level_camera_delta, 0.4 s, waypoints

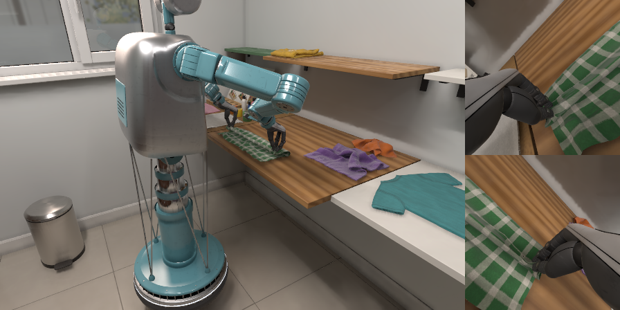R 177 500 1172, 0 100 0, 85 0 53, 0, tips 15 40 125, 22 50 125, 3 46 125. L -17 499 1496, 0 100 0, -87 0 -50, 0, tips 16 -37 125, 22 -51 126, 4 -47 125. Base. Camera 1328, -1 41 91, 100 2 0

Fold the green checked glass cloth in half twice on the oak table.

R492509494500500500500t506538479i496475486m503489493 L492509495500500500500t505461478i496528485m501511493
